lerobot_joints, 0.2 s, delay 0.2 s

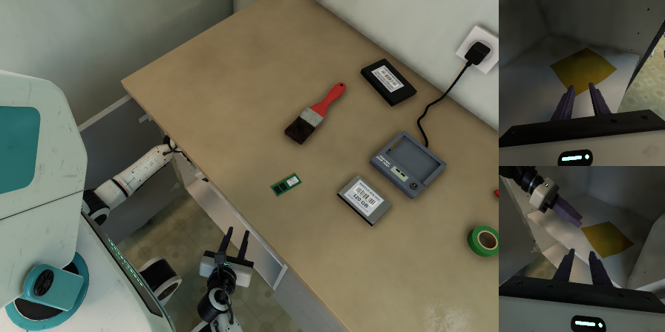R joints 22 33 -83 112 -23 -49 -113, 394 15 628, 68 47 -56, 57 -82 0, 36. L joints 9 6 6 77 -124 63 -73, 543 152 588, 49 -64 -59, -79 -62 1, 36. Torso joints 256. Camera 206 -214 1640, 32 33 -89, 75 -66 2
{"right_j1.pos": 22.5, "right_j2.pos": 33.4, "right_j3.pos": -82.6, "right_j4.pos": 112.1, "right_j5.pos": -23.5, "right_j6.pos": -48.8, "right_j7.pos": -112.7, "right_grip.pos": 28, "left_j1.pos": 9.4, "left_j2.pos": 6.3, "left_j3.pos": 5.8, "left_j4.pos": 76.5, "left_j5.pos": -124.3, "left_j6.pos": 63.5, "left_j7.pos": -73.0, "left_grip.pos": 28, "t1.pos": 255.5}

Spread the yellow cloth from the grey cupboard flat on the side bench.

{"right_j1.pos": 23.2, "right_j2.pos": 30.2, "right_j3.pos": -82.4, "right_j4.pos": 108.7, "right_j5.pos": -22.7, "right_j6.pos": -49.3, "right_j7.pos": -112.9, "right_grip.pos": 28, "left_j1.pos": 20.8, "left_j2.pos": 5.7, "left_j3.pos": 3.6, "left_j4.pos": 57.3, "left_j5.pos": -123.2, "left_j6.pos": 60.1, "left_j7.pos": -81.1, "left_grip.pos": 28, "t1.pos": 256.2}
